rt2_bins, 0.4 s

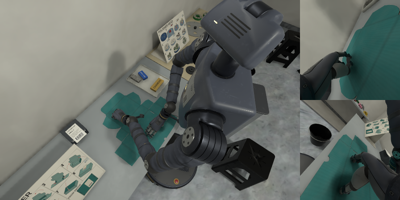R 211 -12 17, 10 -2 -100, 45 89 3, 96, tips 14 -10 123, 21 106 124, 5 101 127, -13 107 122, -28 104 102. L 497 -32 10, 38 9 -92, -67 71 -21, 0, tips 33 -78 94, 31 -103 123, 6 -41 64, -10 -38 59, -22 -38 54. Base. Camera 219 408 1077, 7 -52 -85, -97 -23 6

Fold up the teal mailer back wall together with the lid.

0 130 131 133 106 79 132 0 129 125 128 128 128 128 128 134 127 128 128 128 128 128 128 139 133 143 122 147 158 255 128 128 128 126 122 127 128 128 128 128 128 128 128 128 128 128 128 128
